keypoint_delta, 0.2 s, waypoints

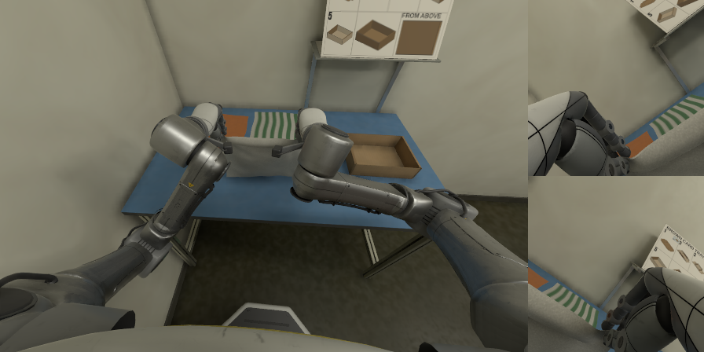R 108 364 456, 4 87 48, 7 -49 87, 0, tips 17 41 133, 26 54 136, 4 52 135, -11 51 131. L -129 364 478, 4 87 48, -7 49 -87, 0, tips 16 -36 133, 25 -50 134, 8 -49 134, -11 -51 131. Base. Head 5 50. Camera 1415, 0 77 64, 100 0 0

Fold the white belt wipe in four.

R515488484502497507502495506t504533483i492476489m501490494r500501500 L516487484502497507501496506t504467485i494519490m497508495 B500500500
